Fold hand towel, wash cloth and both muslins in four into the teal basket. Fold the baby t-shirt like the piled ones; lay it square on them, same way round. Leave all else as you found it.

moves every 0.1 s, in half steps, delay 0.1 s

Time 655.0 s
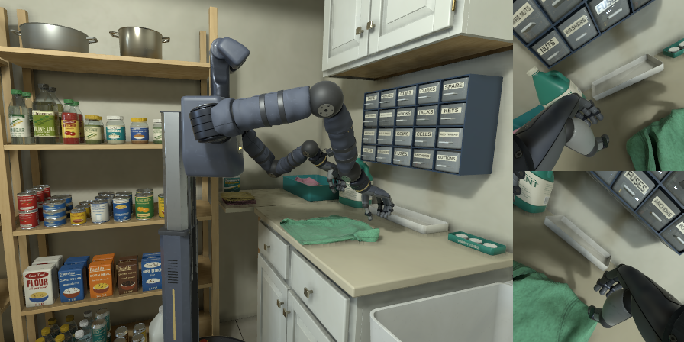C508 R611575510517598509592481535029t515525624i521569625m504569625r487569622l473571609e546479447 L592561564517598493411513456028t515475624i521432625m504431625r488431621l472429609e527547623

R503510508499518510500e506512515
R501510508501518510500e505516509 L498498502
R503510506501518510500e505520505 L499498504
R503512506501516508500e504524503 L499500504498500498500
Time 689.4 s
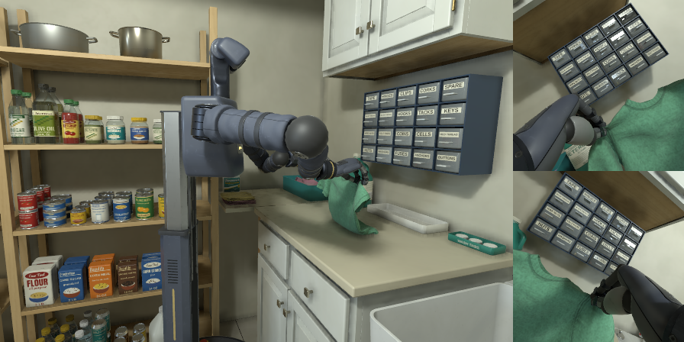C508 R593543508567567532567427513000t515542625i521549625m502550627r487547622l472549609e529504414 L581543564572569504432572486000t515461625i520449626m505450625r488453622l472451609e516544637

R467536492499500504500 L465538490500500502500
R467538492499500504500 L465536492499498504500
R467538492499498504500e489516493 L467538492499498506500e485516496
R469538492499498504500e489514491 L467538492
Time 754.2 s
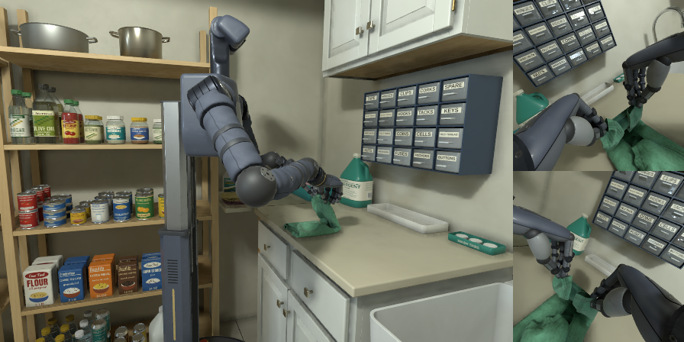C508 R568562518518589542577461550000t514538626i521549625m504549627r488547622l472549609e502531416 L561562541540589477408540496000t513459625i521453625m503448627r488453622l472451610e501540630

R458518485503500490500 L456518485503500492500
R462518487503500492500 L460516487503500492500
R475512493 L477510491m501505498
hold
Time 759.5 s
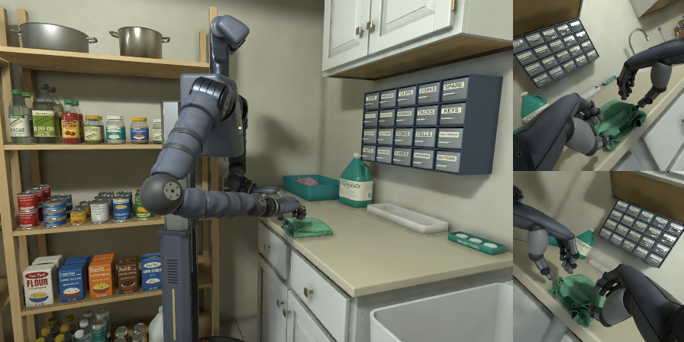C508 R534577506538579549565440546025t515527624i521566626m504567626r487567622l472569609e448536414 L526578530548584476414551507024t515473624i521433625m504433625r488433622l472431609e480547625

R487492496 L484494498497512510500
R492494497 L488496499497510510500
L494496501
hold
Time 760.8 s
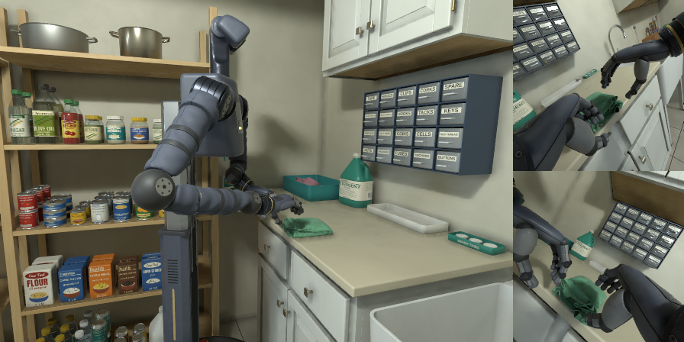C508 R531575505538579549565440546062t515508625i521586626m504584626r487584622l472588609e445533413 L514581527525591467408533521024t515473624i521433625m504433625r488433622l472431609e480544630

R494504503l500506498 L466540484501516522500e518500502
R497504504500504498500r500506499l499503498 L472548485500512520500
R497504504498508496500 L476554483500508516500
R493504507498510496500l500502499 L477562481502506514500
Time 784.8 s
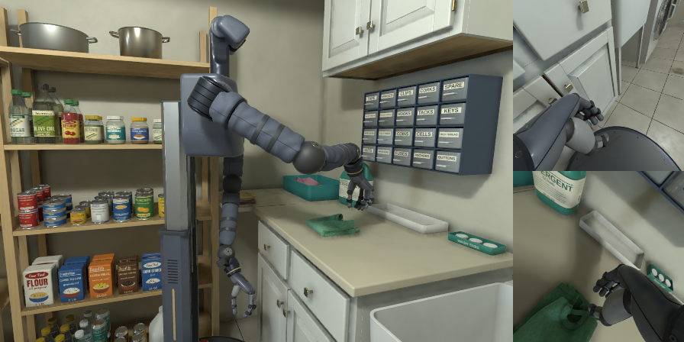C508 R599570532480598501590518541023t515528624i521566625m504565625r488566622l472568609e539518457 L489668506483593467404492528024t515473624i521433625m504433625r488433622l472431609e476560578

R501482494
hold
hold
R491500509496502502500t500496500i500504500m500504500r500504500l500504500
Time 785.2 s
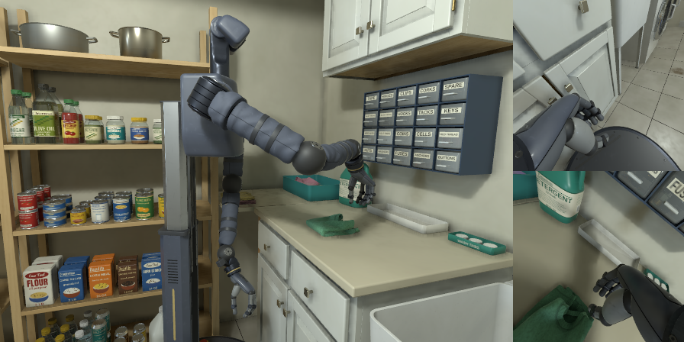C508 R600566531483598505589513544022t515528624i521566625m504565625r488566622l472568609e538518453 L489668506483593467404492528024t515473624i521433625m504433625r488433622l472431609e476560578

R480500517493504505500t500488500i500512500m500512500r500512500l500511500
R474502521493506507500r500510500
R472504522491506507500i500507500r500507499l500507500
R472508520489506509500
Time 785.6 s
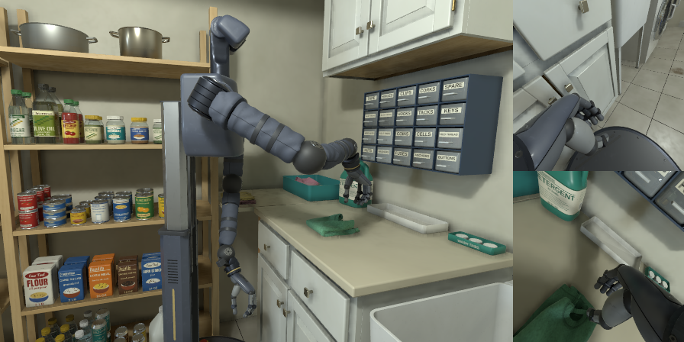C508 R596566533480598502590518541041t515519624i521575626m504575625r488575622l472577609e539518456 L489668506483593467404492528024t515473624i521433625m504433625r488433622l472431609e476560578

R472508520489508509500
R474514519491508509500r500501500
R476518521491506507500
R478526519491504507500
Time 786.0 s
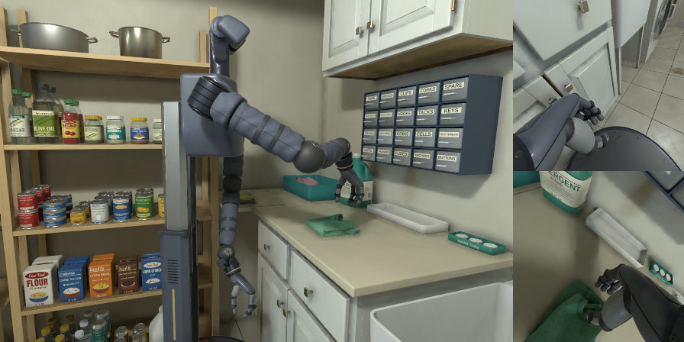C508 R590568537473596496590526534046t515516624i521577625m504577625r488578621l472579609e540518461 L489668506483593467404492528024t515473624i521433625m504433625r488433622l472431609e476560578

R482534516491504507500
R487536512493504507500e499504524
R491536505495502505500e498504516
R494534501
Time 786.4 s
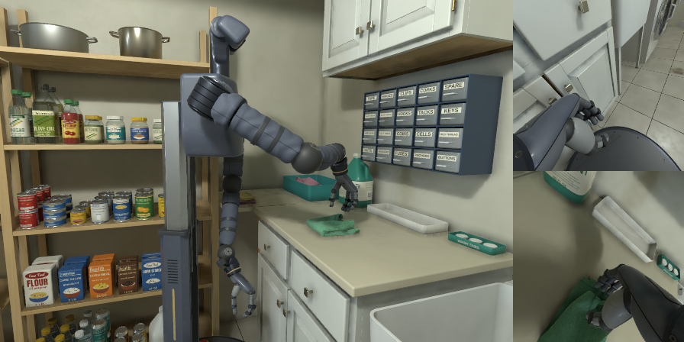C508 R586575541468594490590533529046t515516624i521577625m504577625r488578621l472579609e539519468 L489668506483593467404493528024t515473624i521433625m504433625r488433622l472431609e476560578

R496532499
R496530499
R498528500e500500502
R500516500
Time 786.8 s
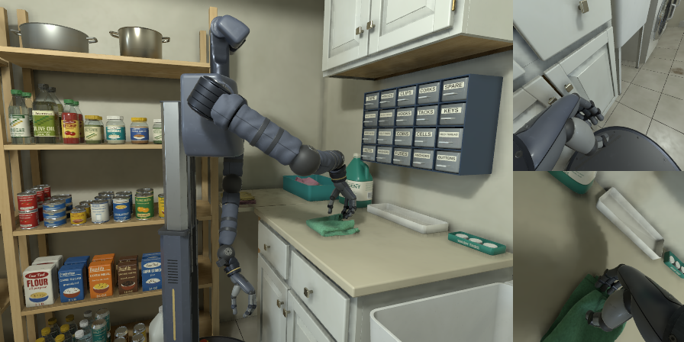C508 R585582541467594489589535529046t515516624i521577625m504577625r488578621l472579609e538522469 L489668506483593467404492528024t515473624i521433625m504433625r488433622l472431609e476560578

R500504500
hold
hold
Rt500504500i500496500m500496500r500496500l500496500
R502500500t500505500i500495500m500495500r500495500l500495500
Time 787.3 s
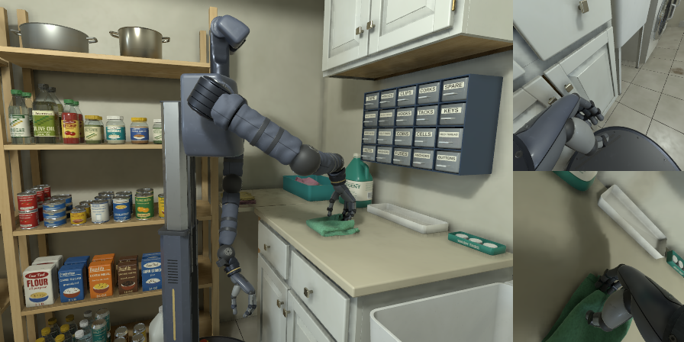C508 R585584541467594489589534529046t515516624i521577625m504577625r488578621l472579609e538521469 L489668506483593467404492528024t515473624i521433625m504433625r488433622l472431609e476560578

Rt500505500i500495500m500495500l500495500
Rt500504500i500495500m500495500r500495500l500495500
Rt500504500i500495500m500495500r500495500l500495500
Rt500504500i500495500m500495500r500495500l500495500
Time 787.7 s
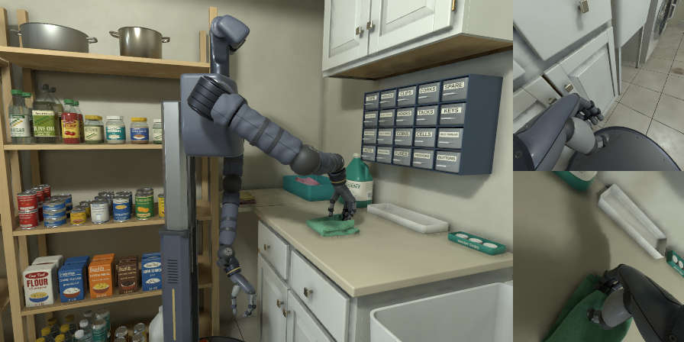C508 R585584541467594489589534529035t515521624i521571626m504571625r488572621l472573609e538521469 L489668506483593467404492528024t515473624i521433625m504433625r488433622l472431609e476560578

Rt499504500i500494500m500495500r500495500l500495500
Rt499504500i500494500m500495500r500495500l500495500
Rt500505500i500494500m500495500r500496500l500495500
Rt500505500i500494500m500495500r500495500l500495500
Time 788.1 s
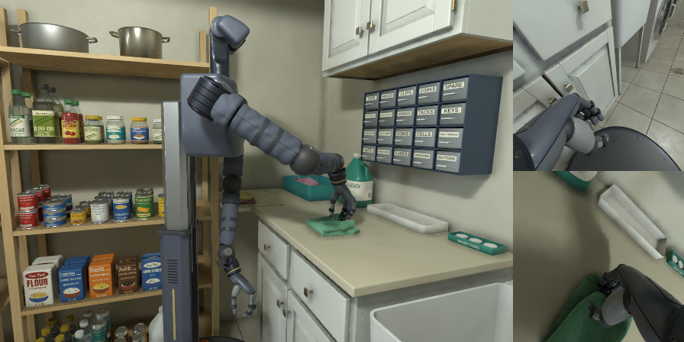C508 R585584541467594489589534529024t515526624i521564626m504565625r488566621l472567609e538521469 L489668506483593467404492528024t515473624i521433625m504433625r488433622l472431609e476560578

Rt500505500i500494500m500495500r500495500l500495500
Rt500505500i500494500m500495500r500495500l500495500
Rt500505500i500494500m500495500r500495500l500495500
Rt500505500i500493500m500495500r500495500l500495500
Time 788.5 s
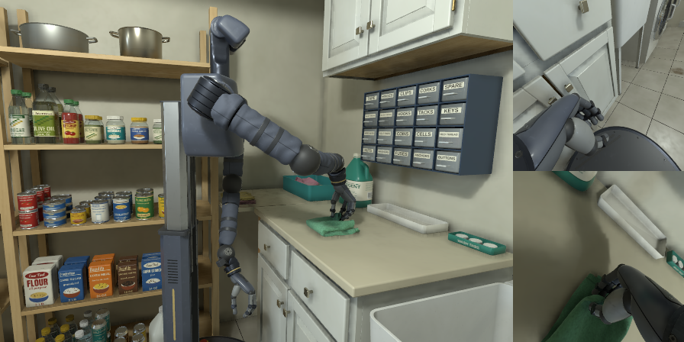C508 R585584541467594489589534529011t515532625i521557626m504559625r488560621l472561609e538521469 L489668506483593467404492528024t515473624i521433625m504433625r488433622l472431609e476560578

Rt500505500i500493499m500495500r500495500l500495500
Rt500506500i500493498m500495500r500495500l500495500
Rt500507499i500494498m500495500r500495500l500495500
Rt500508499m500494500r500495500l500495500
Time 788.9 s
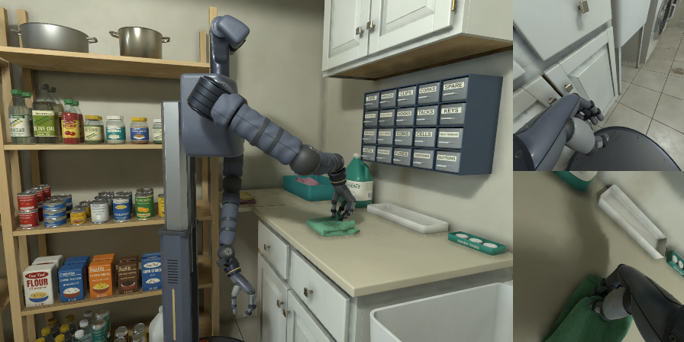C508 R585584541467594489589534529002t515535625i521552626m504553626r488554622l472554609e538521469 L489668506483593467404492528024t515473624i521433625m504433625r488433622l472431609e476560578

Ri499496499m501499499r500495500
Rt501513496i499493497m501497498
Rt502519494i498489496m501496498
Rt502520493i498488496m500494498
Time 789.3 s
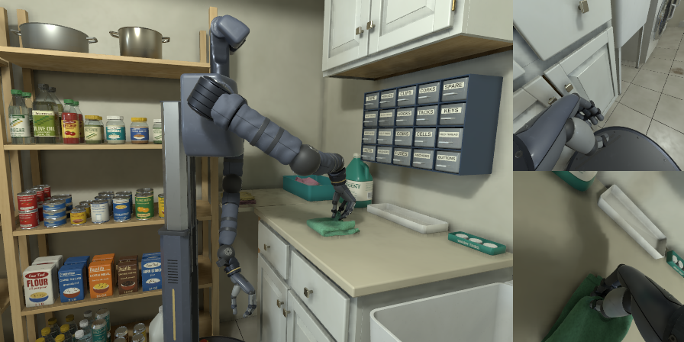C508 R585584541467594489589534529000t515537626i522553626m504551626r488548622l472550609e538521469 L489668506483593467404492528024t515473624i521433625m504433625r488433622l472431609e476560578

hold
R500500502i499487495m500495497
Re506490501
R502500500t502521493
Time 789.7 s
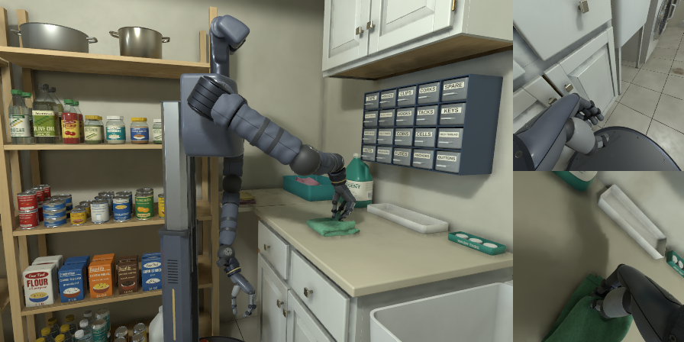C508 R585584541467594489589534529000t514536626i520552626m504550626r488547622l472549609e538521469 L489668506483593467404492528024t515473624i521433625m504433625r488433622l472431609e476560578

Re510486499
R502502500
hold
hold
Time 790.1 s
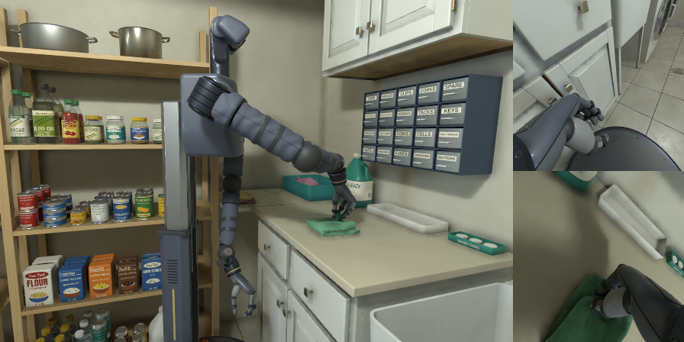C508 R586584541467594489589534529000t514536626i521551626m503550626r488547622l472549609e540518469 L489668506483593467404493528024t515473624i521433625m504433625r488433622l472431609e476560578

R500500502
hold
R502500500
R502502500
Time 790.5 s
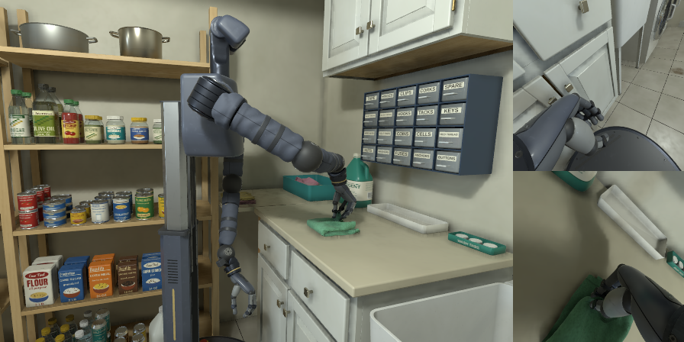C508 R586584541467594489589534529000t514536626i521551626m503550626r488547622l472549609e540518469 L489668506483593467404492528024t515473624i521433625m504433625r488433622l472431609e476560578

hold
hold
hold
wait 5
R503496506
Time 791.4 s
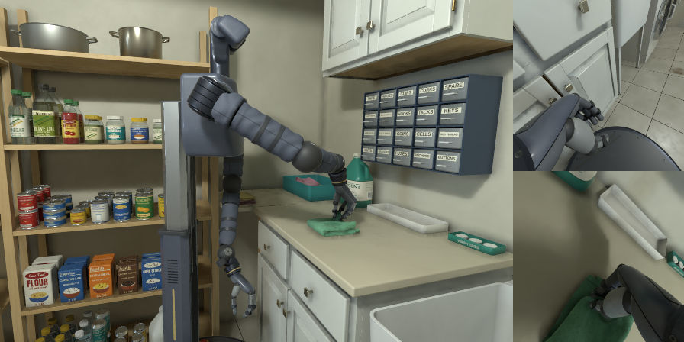C508 R586584541467594489589534529000t514536626i521551626m503550626r488547622l472549609e540518470 L489668506483593467404492528024t515473624i521433625m504433625r488433622l472431609e476560578

R505494511e508486513
R506494517e510480517
R506496517e510482519
R506496517
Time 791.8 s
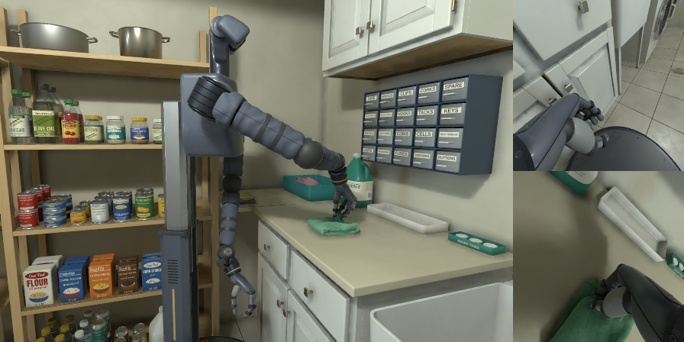C508 R587584544467594489589535529000t514536626i521551626m503550626r488547622l472549609e541516472 L489668506483593467404492528024t515473624i521433625m504433625r488433622l472431609e476560578

R508500517
R508502517
R506506517
R506508513
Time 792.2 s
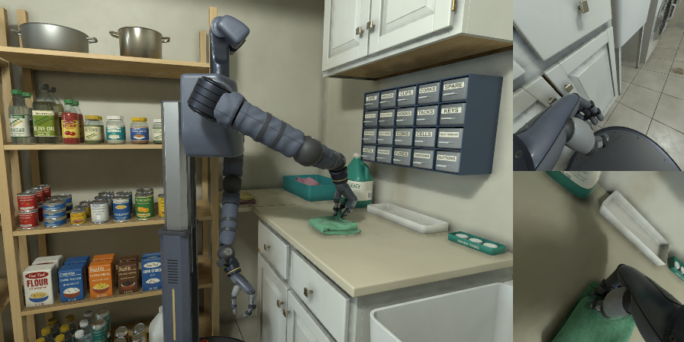C508 R589584547467594489589535529000t514536626i521551626m503550626r488547622l472549609e542515477 L489668506483593467404492528024t515473624i521433625m504433625r488433622l472431609e476560578

R505508511
R503506508
hold
hold
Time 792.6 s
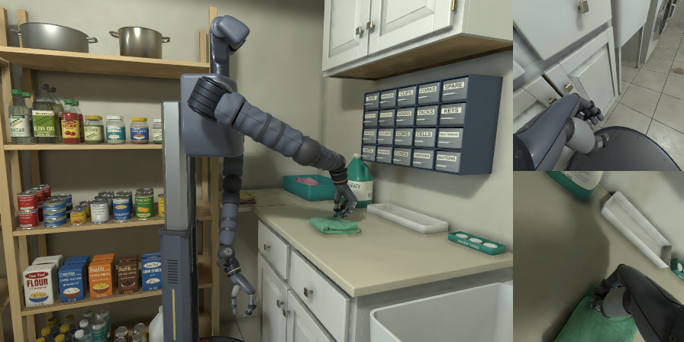C508 R590585550467594489589535529000t514536626i521551626m503550626r488547622l472549609e541515480 L489668506483593467404492528024t515473624i521433625m504433625r488433622l472431609e476560578

R500500498
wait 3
Rt502519493i499490496m501497498r500501500l500501500
Rt502509496i500499499m501504499r499508501l499505500
Rt501497498i500510500m500511500r500513501l499514501
Rt501492499i500511500m500514500r500514500l500515500
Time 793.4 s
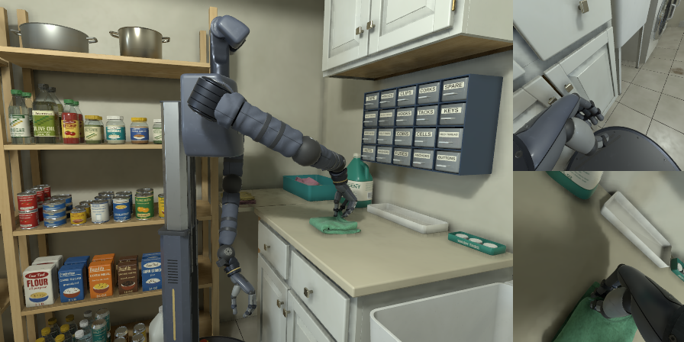C508 R590585549467594489589534529000t514536625i521551626m504551625r487549622l472551609e541515480 L489668506483593467404492528024t515473624i521433625m504433625r488433622l472431609e476560578

Rt501491499i500514498m500512500r501508499
Rt500493500m500506500r500507499l501506499
Rt500498500i500505500l501504500
Ri500501501
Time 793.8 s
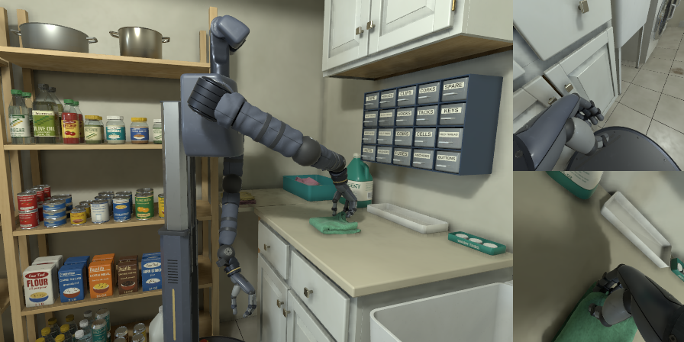C508 R590585549467594489589534529022t515528624i521565625m504566625r488563621l472566609e541515480 L489668506483593467404492528024t515473624i521433625m504433625r488433622l472431609e476560578

hold
hold
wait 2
R510496503t500492500i500507500m500508500r500508500l500508500
R519490506t500486500i500514500m500514500r500511500l500514500
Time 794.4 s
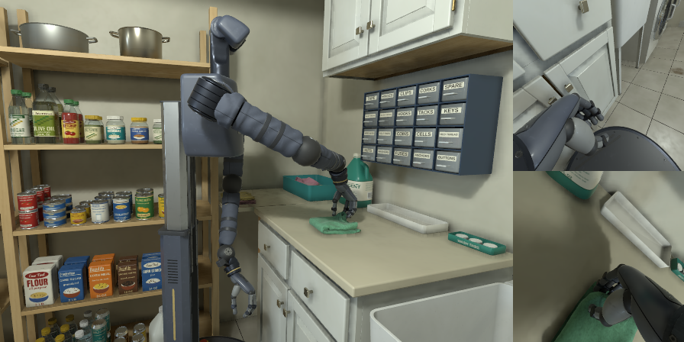C508 R590585549467594489589534529023t515528624i521566626m504566625r487566621l473568609e541515480 L489668506483593467404492528024t515473624i521433625m504433625r488433622l472431609e476560578

R521482505501502496500r500511500l500512500
R519476504503500492500r500508500
R514468496504500487500
R509464489504500485500
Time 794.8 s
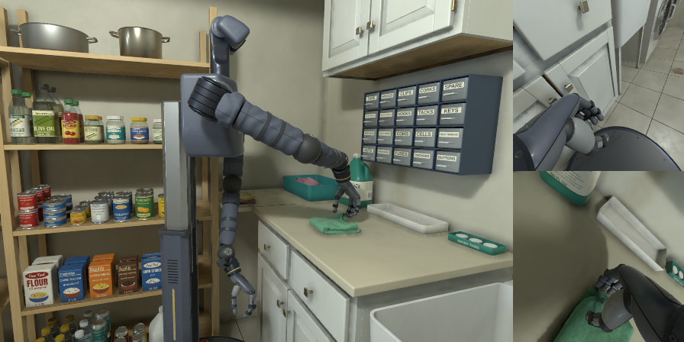C508 R594582551470595490590532529050t515515624i521580626m504579625r487578621l473582610e542513482 L489668506483593467404492528024t515473624i521433625m504433625r488433622l472431609e476560578

R506468483504498487500
R504472481505498489500
R503476477505498489500
R501478474503496492500e504490453
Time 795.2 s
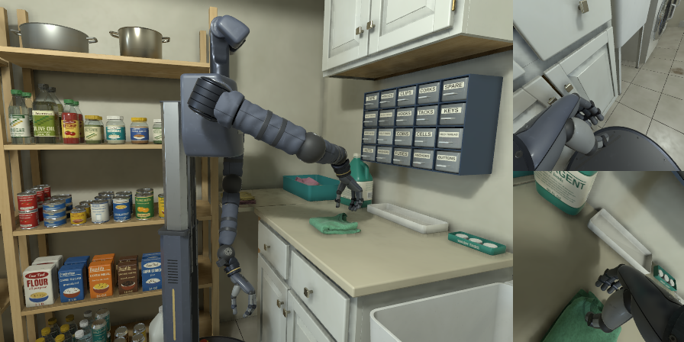C508 R596575548480598493593522531051t515514624i521580626m504580625r487580621l473582610e543512473 L489668506483593467404492528024t515473624i521433625m504433625r488433622l472431609e476560578

R499482472503496494500
R497486474503498494500
R496492482
hold
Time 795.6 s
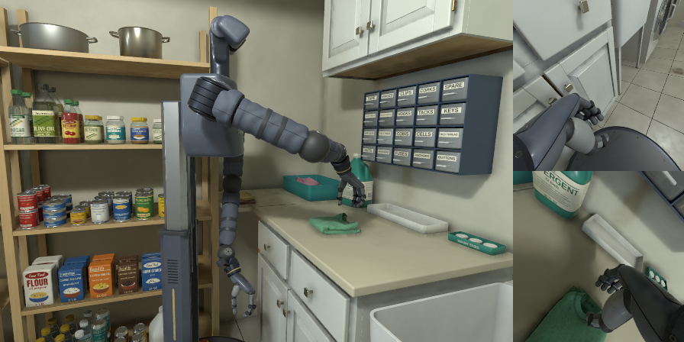C508 R596571542486599496593515533051t515514624i521580626m504580625r487580621l473582610e544511464 L489668506483593467404492528024t515473624i521433625m504433625r488433622l472431609e476560578

hold
hold
R502504498498502502500t500497500i500502500m500503500r500503500l500503500
R503506494499504506500
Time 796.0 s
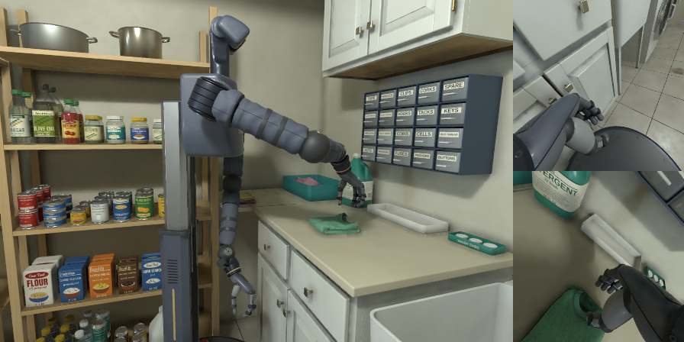C508 R596571541486599496593515533051t515514624i521580626m504580625r487580621l473582610e543511463 L489668506483593467404492528024t515473624i521433625m504433625r488433622l472431609e476560578

R503510494499506508500t500498500m500502500r500502500
R503512494497508510500
R503514494497510510500
R505516493497510510500
